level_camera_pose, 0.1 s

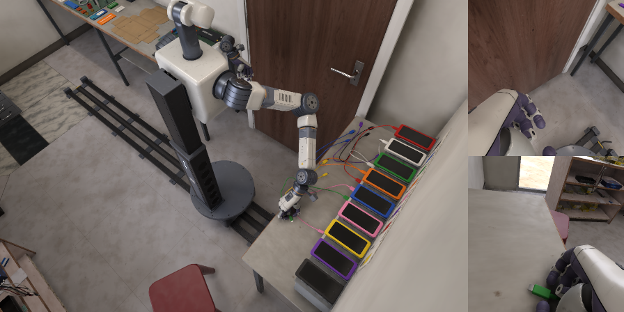R 125 1328 501, 12 93 -36, -95 0 -31, 13, tips 18 28 106, 17 67 107, 6 44 74, -10 40 66, -21 39 60. L -57 1158 1236, -6 74 -67, -76 -46 -45, 14, tips 17 -26 106, 17 -67 108, 7 -43 74, -10 -40 66, -21 -39 60. Base. Camera 2104, -9 84 54, 99 10 0
R531832375512593464405500469013t500500500i500500500m500500500r500500500l500500500 L486790559494574433424454455014t500500500i500500500m500500500r500500500l500500500 B500500500

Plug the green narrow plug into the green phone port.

R531833375511593464405499468011t500503500i500497500r500500499 L486790559494574433424454455015t500501501l501500499
